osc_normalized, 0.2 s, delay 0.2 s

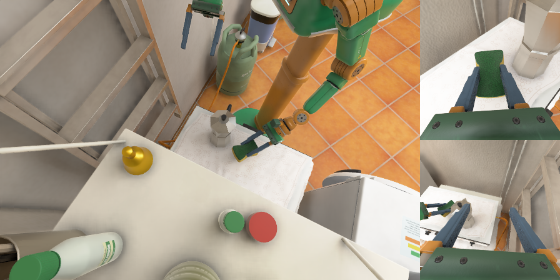R 390 32 370, 47 68 -56, 82 -58 -1, 80. L 283 303 83, 82 9 -56, 10 -100 -1, 39. Camera 514 492 849, -13 -33 -94, -95 32 2

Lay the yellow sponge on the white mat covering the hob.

[0.002, -0.001, -0.001, 0.000, 0.000, 0.000, -1.00, -0.019, -0.006, -0.095, -0.013, 0.020, -0.028, 0.07]
